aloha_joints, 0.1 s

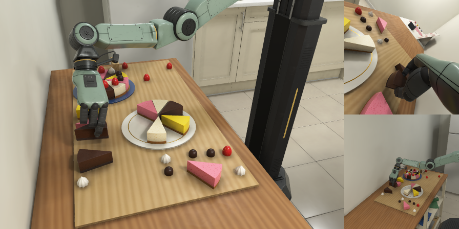R joints -17 59 39 35 -83 -83, 766 333 78, 17 2 -98, -13 99 0, 19, tips 20 30 148, 20 83 150, 8 53 80, -13 50 71. Torso joints 616. Base. Camera 753 1066 579, -25 -80 -55, -96 29 1
[-0.296, 1.034, 0.681, 0.613, -1.447, -1.452, 0.16, 0.020, 0.030, 0.148, 0.020, 0.083, 0.150, 0.008, 0.053, 0.080, -0.013, 0.050, 0.071, 0.616, 0.000, 0.000, 0.000]

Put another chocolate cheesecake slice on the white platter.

[-0.301, 1.003, 0.766, 0.601, -1.474, -1.396, 0.04, 0.020, 0.034, 0.148, 0.021, 0.079, 0.149, 0.008, 0.053, 0.080, -0.013, 0.050, 0.072, 0.617, 0.000, 0.000, 0.000]
